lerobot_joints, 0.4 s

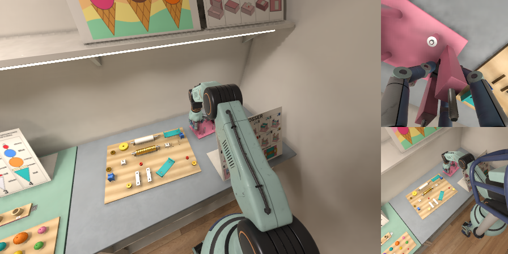R joints 11 60 62 -1 54 -106, 635 -125 54, -1 -2 -100, -10 99 -2, 16, tips 0 -26 147, 8 8 147, -7 8 146. Torso joints 322. Base. Camera 42 177 754, 63 -28 -72, -40 -91 0
{"j1.pos": 10.6, "j2.pos": 60.3, "j3.pos": 62.1, "j4.pos": -0.5, "j5.pos": 54.3, "j6.pos": -106.2, "grip.pos": 11, "thumb_x.pos": 0.0, "thumb_y.pos": -25.6, "thumb_z.pos": 147.2, "index_x.pos": 7.5, "index_y.pos": 8.2, "index_z.pos": 146.5, "middle_x.pos": -7.1, "middle_y.pos": 8.3, "middle_z.pos": 146.1, "t1.pos": 321.7, "forward.pos": 0.0, "left.pos": 0.0, "turn_left.pos": 0.0}

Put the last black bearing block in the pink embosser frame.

{"j1.pos": 10.6, "j2.pos": 60.6, "j3.pos": 62.4, "j4.pos": -0.5, "j5.pos": 53.6, "j6.pos": -106.1, "grip.pos": 1, "thumb_x.pos": 0.0, "thumb_y.pos": -24.4, "thumb_z.pos": 145.2, "index_x.pos": 8.8, "index_y.pos": 5.6, "index_z.pos": 145.4, "middle_x.pos": -8.2, "middle_y.pos": 5.5, "middle_z.pos": 144.9, "t1.pos": 321.7, "forward.pos": 0.0, "left.pos": 0.0, "turn_left.pos": 0.0}
